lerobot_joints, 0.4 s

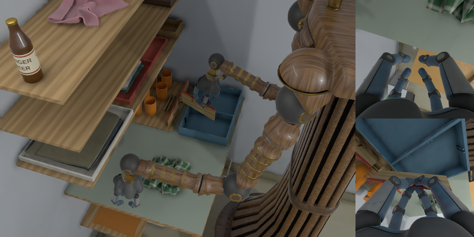R joints -4 -12 19 117 11 -96 -112, 477 -334 172, 19 8 -98, -17 98 5, 4, tips 0 -12 178, 11 -1 178, -2 12 177, -13 2 178. L joints 30 13 -26 89 7 -90 54, 674 317 152, 18 -1 -98, -54 -84 -9, 37, tips 0 28 179, 28 0 179, 0 -28 179, -29 0 179. Torso joints 628. Base. Camera 206 1070 1594, 19 -65 -74, -96 -27 -2
{"right_j1.pos": -3.5, "right_j2.pos": -12.2, "right_j3.pos": 18.8, "right_j4.pos": 117.0, "right_j5.pos": 11.4, "right_j6.pos": -95.8, "right_j7.pos": -112.2, "right_grip.pos": 2, "right_thumb_x.pos": 0.0, "right_thumb_y.pos": -11.8, "right_thumb_z.pos": 178.0, "right_index_x.pos": 10.9, "right_index_y.pos": -1.2, "right_index_z.pos": 177.7, "right_middle_x.pos": -1.7, "right_middle_y.pos": 12.2, "right_middle_z.pos": 177.2, "right_ring_x.pos": -13.1, "right_ring_y.pos": 2.2, "right_ring_z.pos": 177.8, "left_j1.pos": 29.8, "left_j2.pos": 13.1, "left_j3.pos": -26.3, "left_j4.pos": 88.6, "left_j5.pos": 6.8, "left_j6.pos": -90.1, "left_j7.pos": 53.7, "left_grip.pos": 19, "left_thumb_x.pos": 0.0, "left_thumb_y.pos": 28.3, "left_thumb_z.pos": 178.5, "left_index_x.pos": 28.5, "left_index_y.pos": 0.0, "left_index_z.pos": 178.8, "left_middle_x.pos": 0.0, "left_middle_y.pos": -28.5, "left_middle_z.pos": 178.8, "left_ring_x.pos": -28.5, "left_ring_y.pos": 0.0, "left_ring_z.pos": 178.7, "t1.pos": 628.3, "forward.pos": 0.0, "left.pos": 0.0, "turn_left.pos": 0.0}

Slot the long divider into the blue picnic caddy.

{"right_j1.pos": -7.5, "right_j2.pos": -13.8, "right_j3.pos": 18.5, "right_j4.pos": 118.9, "right_j5.pos": 8.2, "right_j6.pos": -101.6, "right_j7.pos": -124.3, "right_grip.pos": 0, "right_thumb_x.pos": 0.0, "right_thumb_y.pos": 10.2, "right_thumb_z.pos": 163.0, "right_index_x.pos": -15.2, "right_index_y.pos": 1.8, "right_index_z.pos": 158.7, "right_middle_x.pos": 4.3, "right_middle_y.pos": -13.8, "right_middle_z.pos": 159.2, "right_ring_x.pos": 14.9, "right_ring_y.pos": -5.8, "right_ring_z.pos": 157.8, "left_j1.pos": 29.8, "left_j2.pos": 13.1, "left_j3.pos": -26.3, "left_j4.pos": 88.6, "left_j5.pos": 6.9, "left_j6.pos": -90.1, "left_j7.pos": 53.7, "left_grip.pos": 19, "left_thumb_x.pos": 0.0, "left_thumb_y.pos": 28.4, "left_thumb_z.pos": 178.5, "left_index_x.pos": 28.9, "left_index_y.pos": 0.0, "left_index_z.pos": 179.2, "left_middle_x.pos": 0.0, "left_middle_y.pos": -29.0, "left_middle_z.pos": 179.2, "left_ring_x.pos": -29.0, "left_ring_y.pos": 0.0, "left_ring_z.pos": 179.2, "t1.pos": 628.3, "forward.pos": 0.2, "left.pos": 0.1, "turn_left.pos": 0.0}
